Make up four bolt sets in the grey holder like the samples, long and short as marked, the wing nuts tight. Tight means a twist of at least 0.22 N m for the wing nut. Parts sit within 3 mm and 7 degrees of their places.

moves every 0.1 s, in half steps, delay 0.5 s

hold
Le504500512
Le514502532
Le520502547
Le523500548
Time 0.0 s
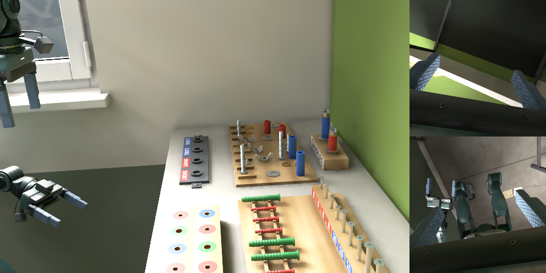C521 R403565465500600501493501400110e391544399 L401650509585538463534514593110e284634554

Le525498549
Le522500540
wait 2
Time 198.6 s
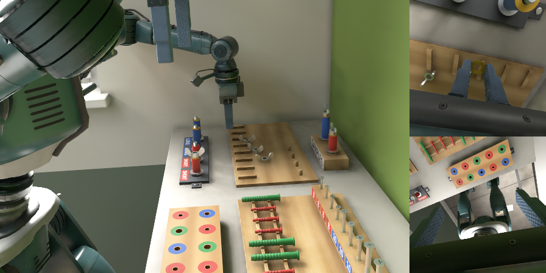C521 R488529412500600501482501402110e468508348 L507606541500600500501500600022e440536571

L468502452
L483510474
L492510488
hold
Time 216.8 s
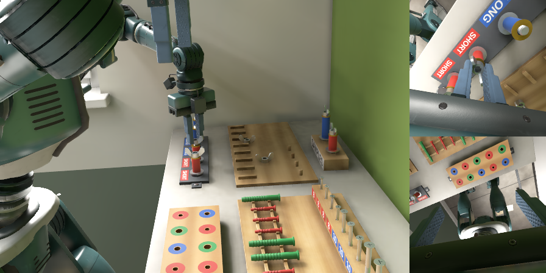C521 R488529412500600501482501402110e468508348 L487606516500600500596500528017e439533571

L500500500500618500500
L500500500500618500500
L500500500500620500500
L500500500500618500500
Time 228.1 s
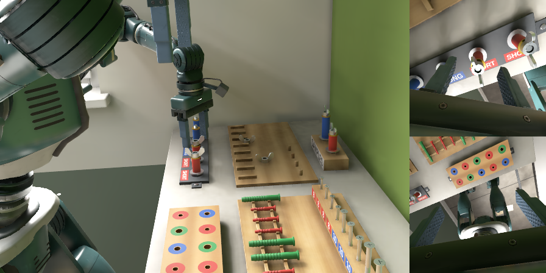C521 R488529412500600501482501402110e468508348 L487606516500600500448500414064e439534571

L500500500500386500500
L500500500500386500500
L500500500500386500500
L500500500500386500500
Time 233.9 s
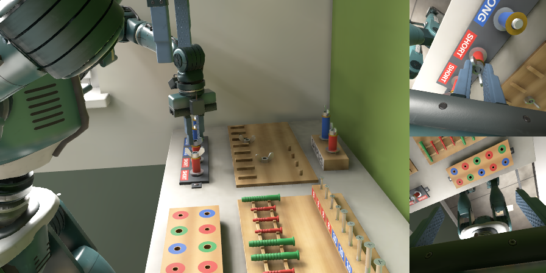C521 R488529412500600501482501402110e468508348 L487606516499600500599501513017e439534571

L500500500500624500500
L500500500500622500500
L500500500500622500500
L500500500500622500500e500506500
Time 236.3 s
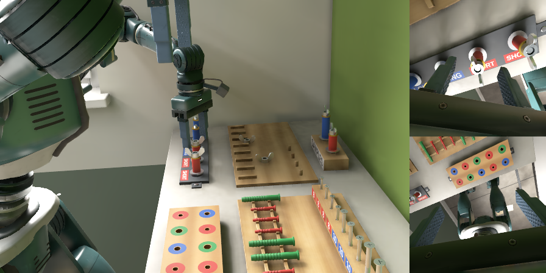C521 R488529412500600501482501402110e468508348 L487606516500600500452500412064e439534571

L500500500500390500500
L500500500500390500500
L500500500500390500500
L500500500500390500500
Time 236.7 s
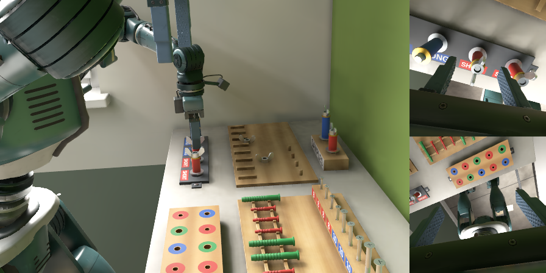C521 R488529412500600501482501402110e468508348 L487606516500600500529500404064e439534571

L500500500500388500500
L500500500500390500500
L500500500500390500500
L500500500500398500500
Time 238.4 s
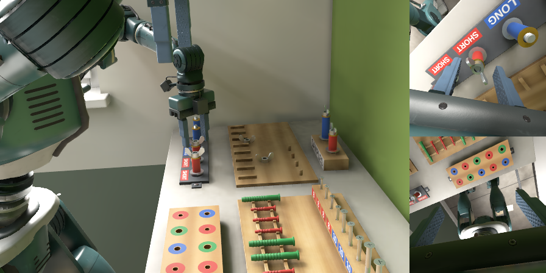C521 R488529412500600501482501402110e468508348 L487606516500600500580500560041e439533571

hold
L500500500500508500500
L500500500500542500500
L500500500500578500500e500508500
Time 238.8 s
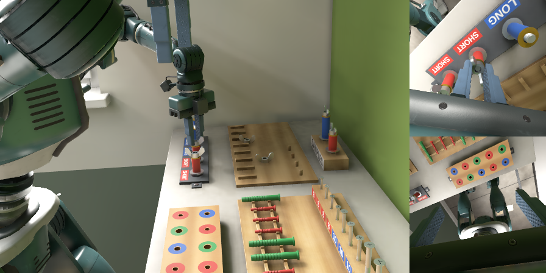C521 R488529412500600501482501402110e468508348 L487606516500600500580500560017e439533571

L500500500500596500500
L500500500500600500500
L500500500500602500500
L500500500500600500500
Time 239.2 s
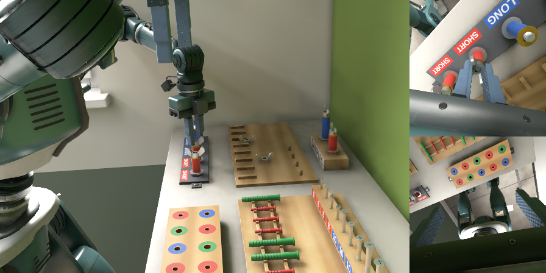C521 R488529412500600501482501402110e468508348 L487606516500600500587500549017e439533571

L500500500500600500500
L500500500500602498500
L500500500500602498500
L500500500500598500500
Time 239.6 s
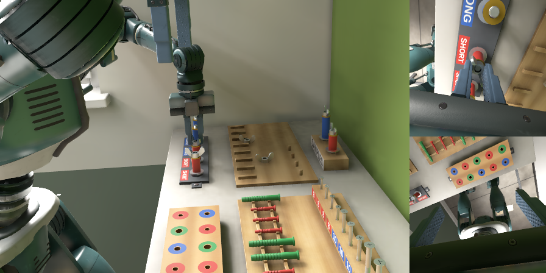C521 R488529412500600501482501402110e468508348 L487607515500600500598500480017e439534571

L500500500500580500500
L500500500500560500500
L500500500500552500500
L500500500500550500500
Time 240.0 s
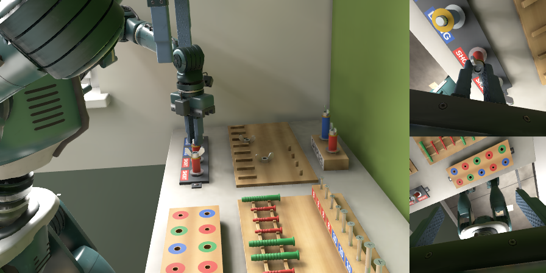C521 R488529412500600501482501402110e468508348 L487607516500600500558500419017e439534571

L500500500500550500500
L500500500500550500500
L500500500500550500500
L500500500500550500500
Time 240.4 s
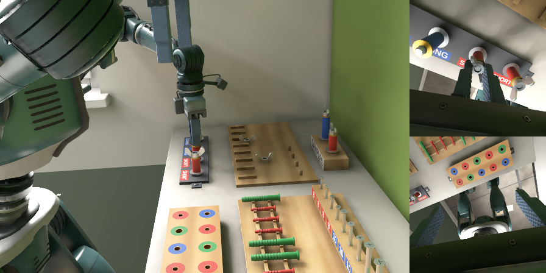C521 R488529412500600501482501402110e468508348 L487607516499600500512500401017e439534571

L500500500500550498500
L500500500500548498500
L500500500500536500500
L500500500500496500500
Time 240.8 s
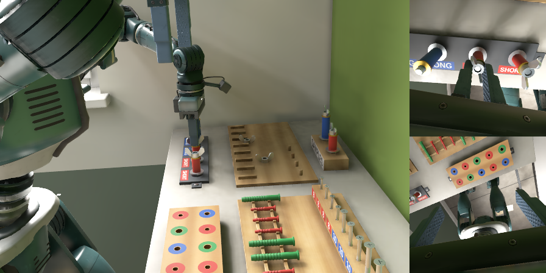C521 R488529412500600501482501402110e468508348 L487607516499600500476500403017e439534571

hold
hold
hold
hold
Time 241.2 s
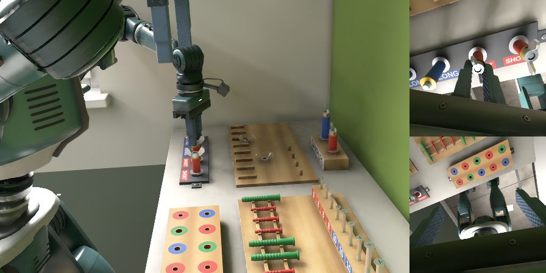C521 R488529412500600501482501402110e468508348 L487607516500600500447500415017e439533571

L500500500500486500500
L500500500500472500500
L500500500500478500500
hold
hold
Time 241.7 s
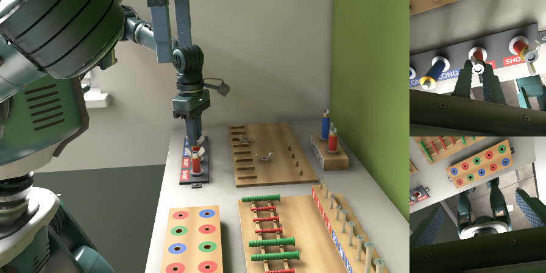C521 R488529412500600501482501402110e468508348 L487607516500600500453500412017e439533571

L500500500500500500540
L500500500500500500540
L500500500500500500540
L500500500500500500532
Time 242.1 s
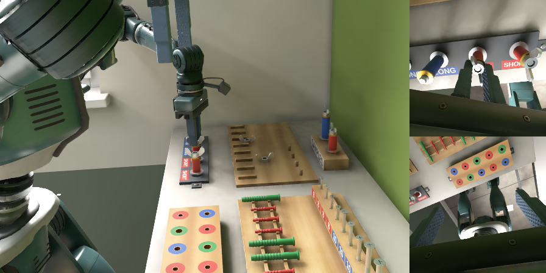C521 R488529412500600501482501402110e468508348 L487607516500600500465500406017e439533571

hold
hold
hold
hold
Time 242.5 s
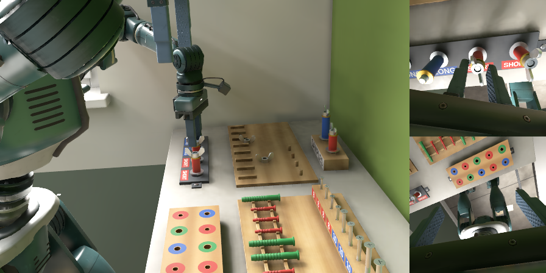C521 R488529412500600501482501402110e468508348 L487607516500600500465500406037e439533571

L500498500
L500482500
L500466500500496500500
L503454503500476500500
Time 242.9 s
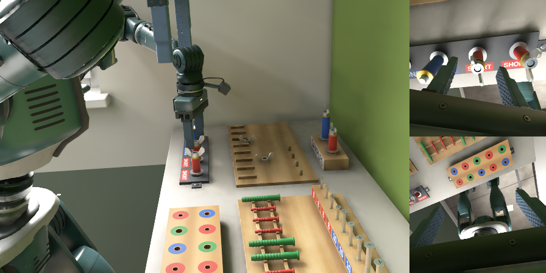C521 R488529412500600501482501402110e468508348 L487607516500600500465500406060e439533571

L508452508500450500500
L517460514500430500500
L523472517500418500500
L527486518500412500500
L527498518500412500500
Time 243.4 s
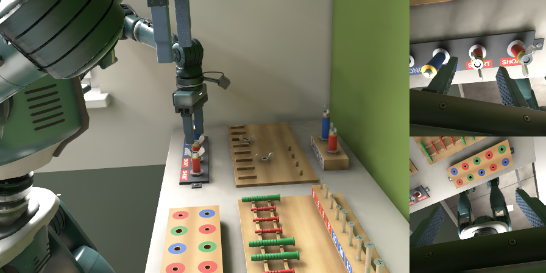C521 R488529412500600501482501402110e468508348 L487600516500600500472500404060e438532571

L526506520500412500500
L524510520500412500500
L525510518500412500500
L523510517500412500500
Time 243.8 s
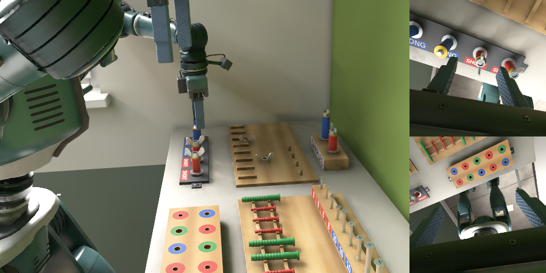C521 R488529412500600501482501402110e468508348 L492594519500600500529500404060e438531571

L523510517500410500500
L523510515500410500500
L523508515500412498500
L521510517500412498500
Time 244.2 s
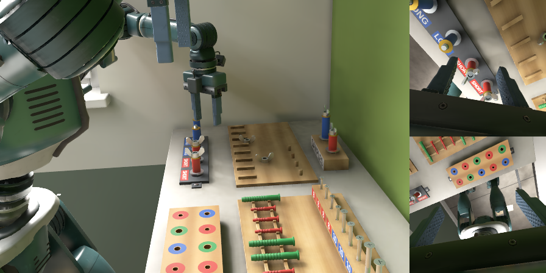C521 R488529412500600501482501402110e468508348 L497596523500600500581500442060e439533571

L521510517500412500500
L521510517500410500500
L521508515500410500500
L521508515500412500500
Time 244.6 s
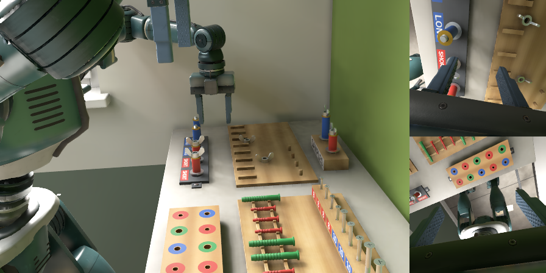C521 R488529412500600501482501402110e468508348 L502598527500600500600500504060e441535571

L523508517500412500500
L523510517500412500500
L523510515500412500500
L523510515500412500500
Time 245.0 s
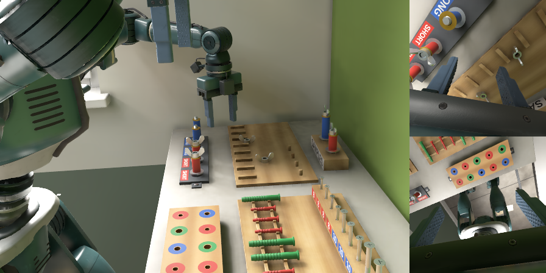C521 R488529412500600501482501402110e468508348 L506600530500600500577500564060e443537570

L523510517500412500500
L522510519500412500500
L524512520500410500500
L527514518500410500500
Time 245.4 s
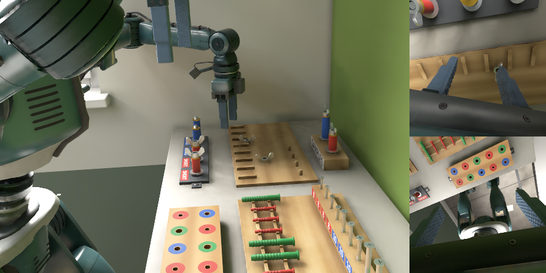C521 R488529412500600501482501402110e468508348 L511602534500600500522500597060e445540570

L529516519500410500500
L528518521500414498500
L523522517500428498500e515506495
L514524511500448500500e509506496
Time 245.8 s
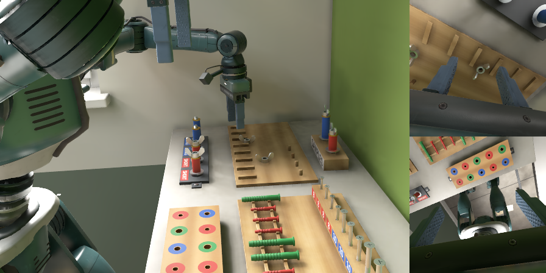C521 R488529412500600501482501402110e468508348 L516604538499600500458500591060e448543569

L507516504500472500500
L500508500500490500500
hold
hold
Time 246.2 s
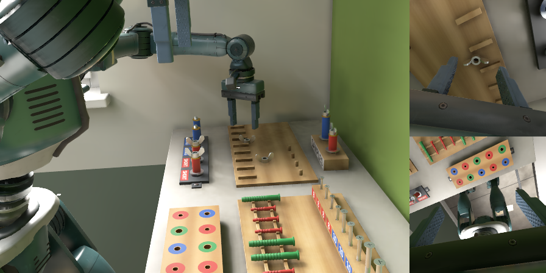C521 R488529412500600501482501402110e468508348 L521608542500600500414500551060e451547568

L500514502500490500500
L500528502500482500500
L500534502500486500500
L500530500
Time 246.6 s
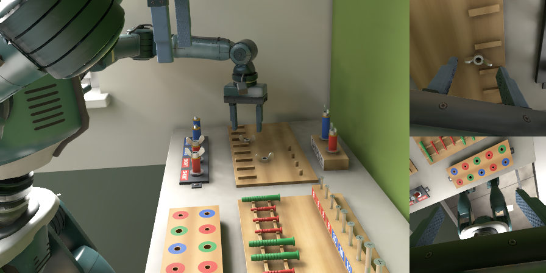C521 R488529412500600501482501402110e468508348 L522610543500600500408500539060e452548567

L500518500
hold
hold
hold
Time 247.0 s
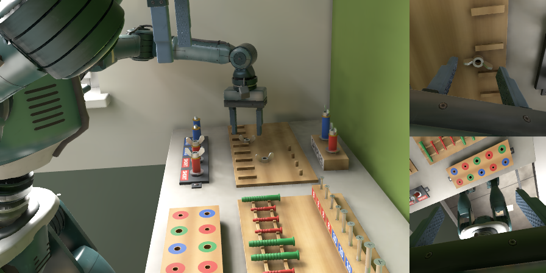C521 R488529412500600501482501402110e468508348 L522615543500600500405500531060e452549567

L500500500500500500460
L500500500500500500460
L500500500500500500460
L500500500500500500460
L500500500500500500490
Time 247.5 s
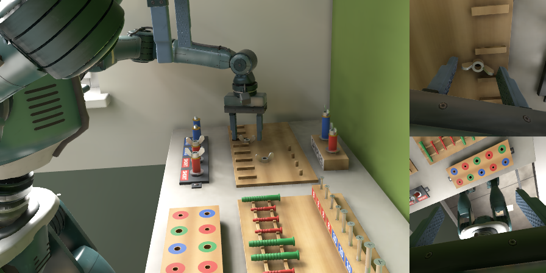C521 R488529412500600501482501402110e468508348 L522617543500600500405500531060e452549567

L500500500500500500490
L500500500500500500490
hold
hold
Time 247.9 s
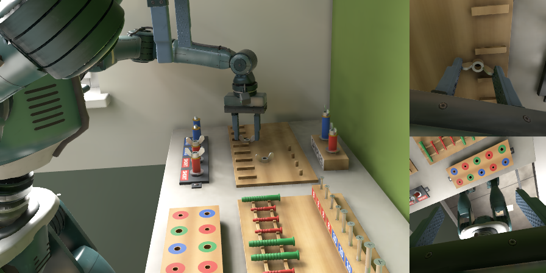C521 R488529412500600501482501402110e468508348 L522617543500600500405500531047e452549567

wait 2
L498482500
L494462499500496500500
L480442496500480500500
L462432494500462500500
L437434490500442500500
L417442485500426502500
L404454482500416502500
L400466481500414502500e420420500
